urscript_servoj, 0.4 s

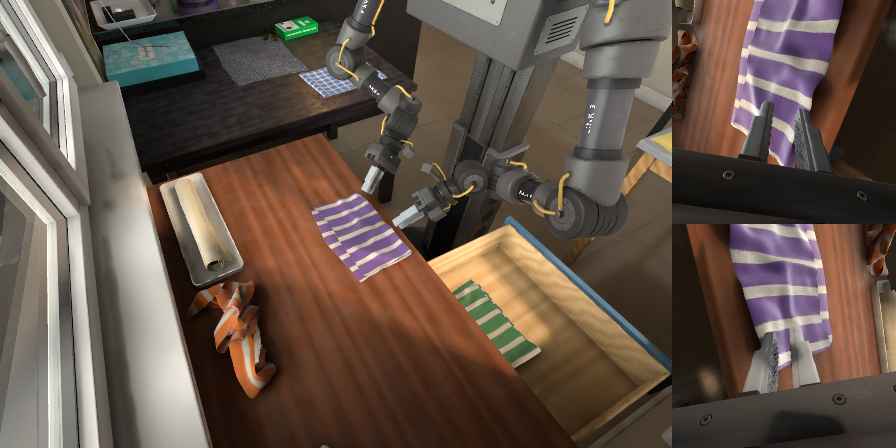R joints 24 15 -123 96 77 -50 -47, 314 -29 855, 72 32 -62, 66 -1 75, 13. L joints 17 31 -112 105 70 -41 -48, 313 124 855, 72 -27 -64, -67 -3 -74, 21. Torso joints 940. Camera 783 602 1606, -32 -57 -76, -86 51 -1
servoj([0.4147, 0.2700, -2.1487, 1.6812, 1.3508, -0.8660, -0.8129]) # right
rq_move(225) # right
servoj([0.2993, 0.5333, -1.9518, 1.8278, 1.2197, -0.7180, -0.8363]) # left
rq_move(205) # left
set_torso([0.940])

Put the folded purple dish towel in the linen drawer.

servoj([0.3986, 0.3704, -1.9881, 1.8249, 1.2508, -0.9333, -0.8743]) # right
rq_move(216) # right
servoj([0.3104, 0.5349, -1.8414, 1.9522, 1.2173, -0.9334, -0.7302]) # left
rq_move(191) # left
